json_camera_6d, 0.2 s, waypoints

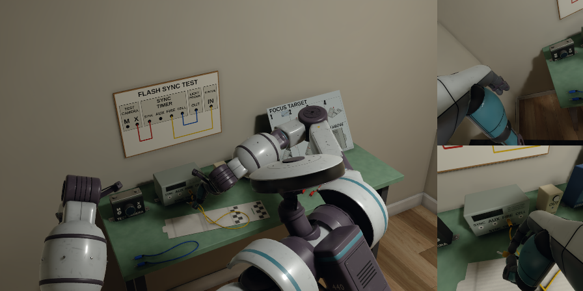R -99 241 1778, -50 78 37, 14 -35 93, 0, tips 24 44 133, 28 68 136, 9 56 79. L -389 260 1261, 6 86 50, 72 31 -62, 119, tips 22 14 152, 30 -130 154, 6 -130 154. Base. Camera 1162, -6 -86 -50
{"right": {"position": [-0.099, 0.241, 1.778], "rotation": [-0.853, -0.517, -0.073, 0.135, -0.353, 0.926], "gripper": 0.000, "thumb": [0.024, 0.044, 0.133], "index": [0.028, 0.068, 0.136], "middle": [0.009, 0.056, 0.079]}, "left": {"position": [-0.389, 0.260, 1.261], "rotation": [0.690, -0.398, 0.605, 0.722, 0.313, -0.617], "gripper": 0.119, "thumb": [0.022, 0.014, 0.152], "index": [0.030, -0.130, 0.154], "middle": [0.006, -0.130, 0.154]}, "base": [0.000, 0.000, 0.000]}

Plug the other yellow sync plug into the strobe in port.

{"right": {"position": [-0.053, 0.223, 1.804], "rotation": [-0.811, -0.580, 0.078, 0.295, -0.289, 0.911], "gripper": 0.000, "thumb": [0.027, 0.062, 0.123], "index": [0.031, 0.049, 0.123], "middle": [0.009, 0.055, 0.078]}, "left": {"position": [-0.389, 0.260, 1.261], "rotation": [0.690, -0.397, 0.605, 0.722, 0.313, -0.617], "gripper": 0.119, "thumb": [0.022, 0.014, 0.152], "index": [0.030, -0.130, 0.154], "middle": [0.006, -0.130, 0.154]}, "base": [0.000, 0.000, 0.000]}
